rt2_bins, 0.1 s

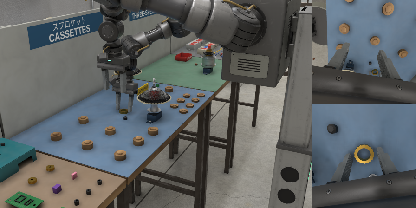R 623 7 21, 0 17 -99, 100 0 0, 52. L 499 252 217, 0 0 -100, 100 0 0, 60. Base. Camera -190 1253 648, 43 -82 -38, -89 -46 0

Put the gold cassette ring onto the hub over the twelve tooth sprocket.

0 128 128 127 128 128 128 134 128 128 128 128 128 128 115 128 128 128
